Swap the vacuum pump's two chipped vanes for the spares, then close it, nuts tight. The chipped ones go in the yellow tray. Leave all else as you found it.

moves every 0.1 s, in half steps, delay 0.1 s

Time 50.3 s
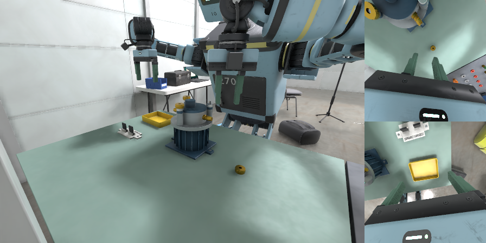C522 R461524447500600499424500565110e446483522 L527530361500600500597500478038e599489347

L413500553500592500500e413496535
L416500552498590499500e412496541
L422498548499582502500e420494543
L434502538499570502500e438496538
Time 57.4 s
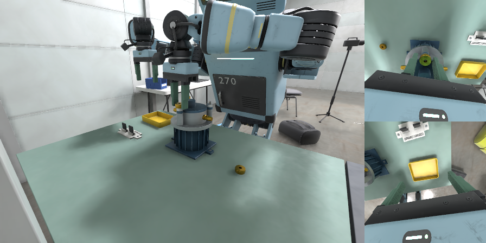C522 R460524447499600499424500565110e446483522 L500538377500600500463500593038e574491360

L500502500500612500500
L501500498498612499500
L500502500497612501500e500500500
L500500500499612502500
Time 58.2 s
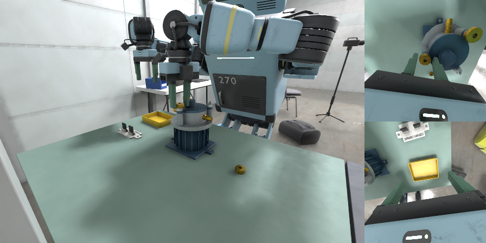C522 R460524447500600499424500565110e446483522 L500538377500600500592500538038e574492360

L500498500500612500500
L500500500500612500500
L500502500500612500500e500500500
L500500500497612501500
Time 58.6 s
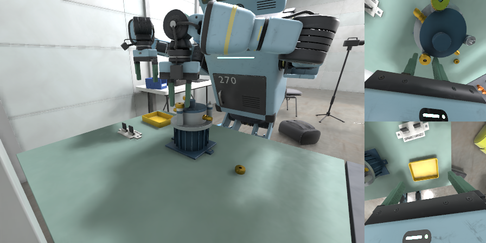C522 R460524447500600499424500565110e447482522 L500538377500600500585500448038e574492360

L500500500497610501500
L500502500500606500500
L498500499500580500500
L500500500500544500484e500492500
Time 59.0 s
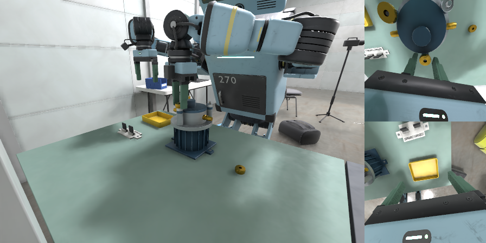C522 R460524447500600499424500565110e447482522 L500538377500600500533500406038e574493360

L500500500500508500500
L500498500500476500500
L500498500500436500500
L500498500500404500500
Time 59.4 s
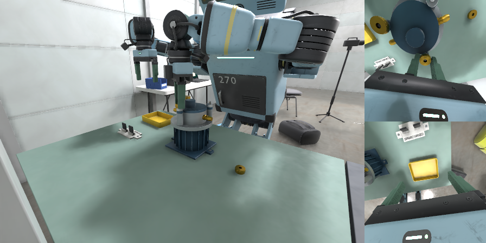C522 R460524447500600499424500565110e447482522 L500538377500600500544500410028e574492360

L500498500500390500500
L500498500502388501500e500492500
L500498500502388501500
L500498500502388501500
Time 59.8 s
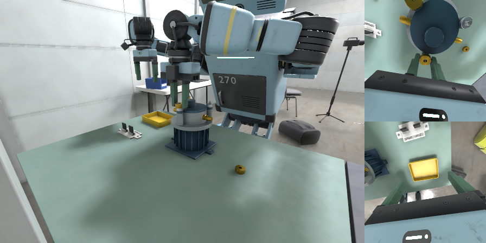C522 R460524447500600499424500565110e447482522 L500538377500600499592500461028e574492360

L500498500502388501500
L500498500502388501500e500494500
L500498500502390501500
L500498500502390501500
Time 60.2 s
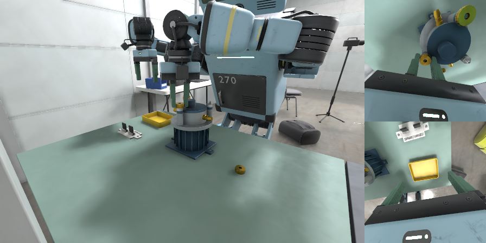C522 R460524447500600499424500565110e447482522 L500538377500600500586500551028e574491360

L500498500503388499500e500498500
L500498500503388499500
L500498500501388498500
L500498500501388498500e502494501
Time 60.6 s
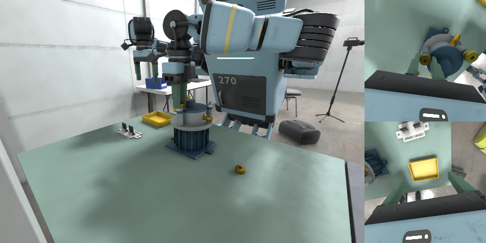C522 R460524447500600499424500565110e446482522 L500538377500600500531500595028e574491360

L500498500502388501500
L500498500502388501500
L500498500502388501500e503494499
L500498500502388501500
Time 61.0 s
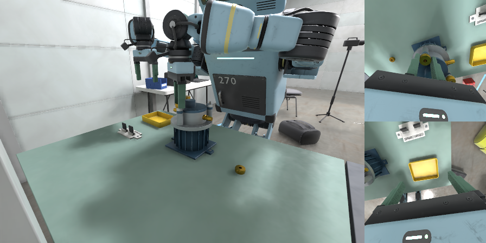C522 R460524447500600499424500565110e446482522 L500538377500600500450501587028e574490360

L500498500502388501500
L500498500502388501500e503494499
L500498500502388501500
L500498500502388501500
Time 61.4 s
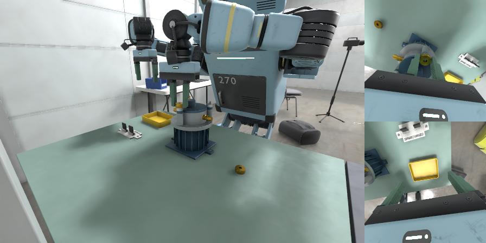C522 R460524447500600499424500565110e446482522 L500538377501600500401501511028e574489360

L500498500502388501500e503492499
L500498500502394501500
L500498500502422501500
L500498500500452500500
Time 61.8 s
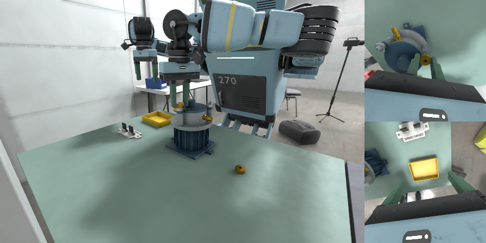C522 R460524447500600499424500565110e446482522 L500538377500600500419500442028e574488360

L500498500500478500500
hold
hold
hold
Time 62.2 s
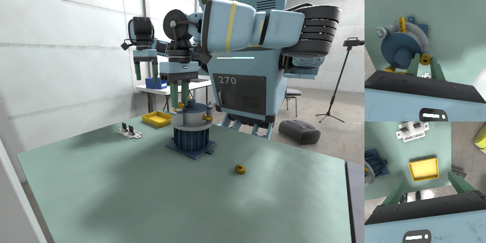C522 R460524447500600499424500565110e446482522 L500538377500600500425500434028e574488360

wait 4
L500496500500514500510
L500496500500532500509
L500496500500564500500e500500500
L502502501500594500500
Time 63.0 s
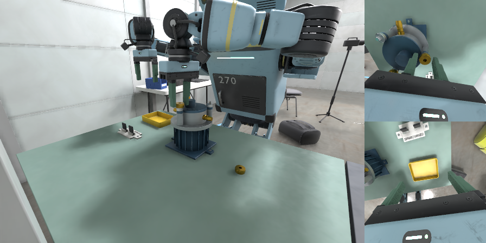C522 R460524447500600499424500565110e446483522 L500537377500600501407500464037e574488360

L500502500498610499500e499500502
L500500500497612501500
L500500500499612502500
L502504501500612500500
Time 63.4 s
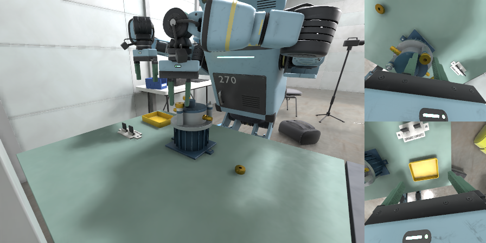C522 R460524447500600499424500565110e447482522 L500537377500600500411500545037e574490360

L500500500498610499500e497502501
L500500500498610499500
L500498500498612499500e499498502
L500498500500612500500
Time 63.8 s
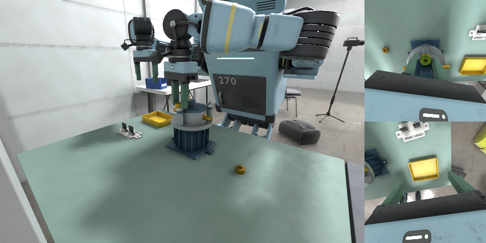C522 R460524447499600499424500565110e446482522 L500537377500600500473500596037e574490360

L500502500500612500500
L500504500498612499500e500504500
L500498500497612501500
L500498500499612502500
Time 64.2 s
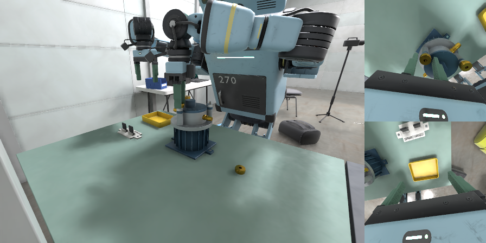C522 R460524447500600499424500565110e446482522 L500537377501600500544500590037e574491360

L500500500500612500500e500498500
L500500500498610499500
L498500499497610501500
L500500500499612502500
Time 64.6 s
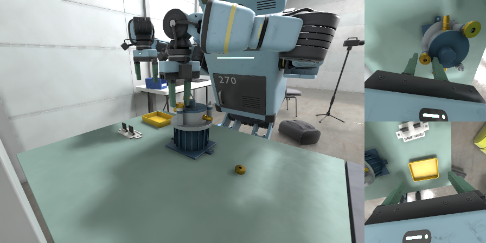C522 R460524447500600499424500565110e446482522 L500537377500600499596500529037e574491360

L500500500500612500500e500498500
L500500500500612500500
L500500500497612501500
L500500500497612501500
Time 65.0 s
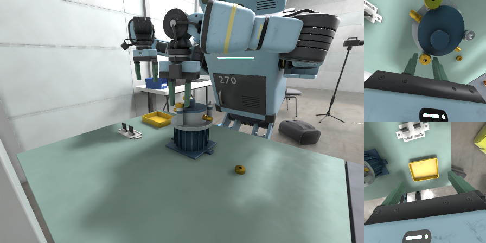C522 R460524447500600499424500565110e447482522 L500537377500600499580500439037e574492360

L500500500500612500500e500498500
L500500500500606500500
L500500500499578502500
L500500500500544500485
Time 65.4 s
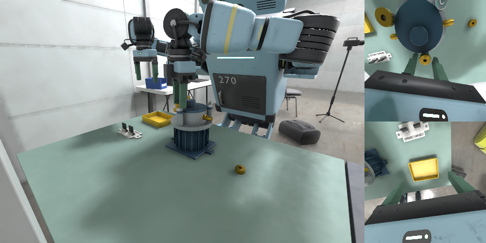C522 R460524447500600499424500565110e446482522 L500537377499600500525500403037e574492360

L500500500500508500500
L500500500500476500500
L500500500500436500500
L500500500500404500500e500496500
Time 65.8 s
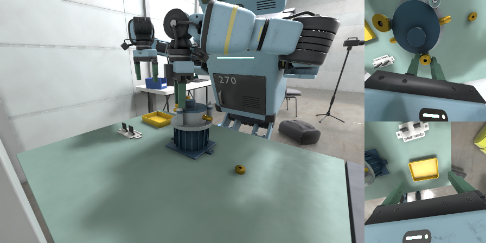C522 R460524447500600499424500565110e446482522 L500537377499600500552500415028e574493360

L500500500501392498493
L500500500503388499504
L500500500502388501500e500494500
L500500500500388500500
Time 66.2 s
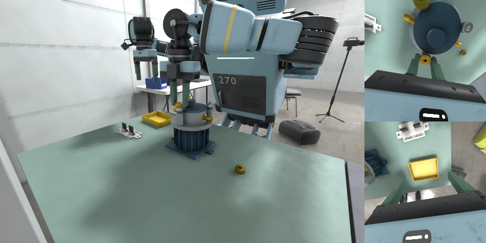C522 R460524447500600499424500565110e446482522 L500537377500600500596500471028e574492360

L500500500502388501500
L501500498502388501500e500494500
L501500498502388501500
L501500498500388500500
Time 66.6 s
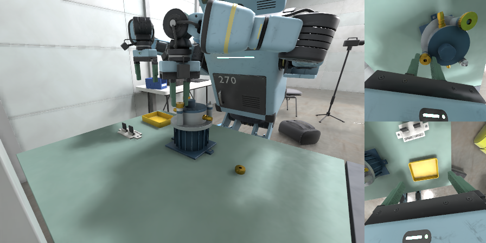C522 R460524447500600499424500565110e447482522 L500537377500600500580500560028e574491360

L501500498501388498500
L500500500503388499500e500496500
L500500500503390499500
L502500501503388499500
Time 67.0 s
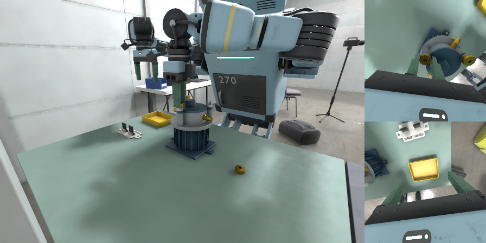C522 R460524447500600499424500565110e446482522 L500537377500600500510500599028e574491360

L502500501501388498500e502492501
L502500501503388499500
L502500501502388501500
L502500501502388501500
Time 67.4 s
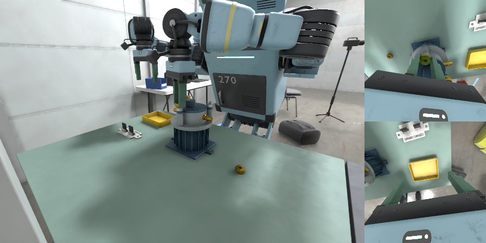C522 R460524447500600499424500565110e447482522 L500537377500600500441500581028e574490360

L502500501503390499500e500492500
L502500501503390499500
L500500500502388501500
L500500500502388501500
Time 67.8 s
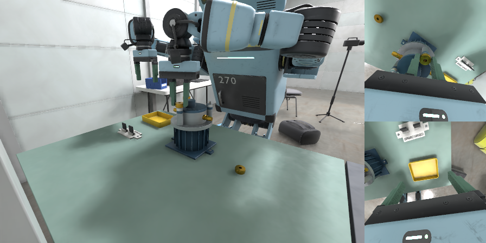C522 R460524447500600499424500565110e446482522 L500537377500600500401500511028e574489360

L500500500502388501500e503492499
L500500500502394501500
L500500500500420500500
L500500500500452500500
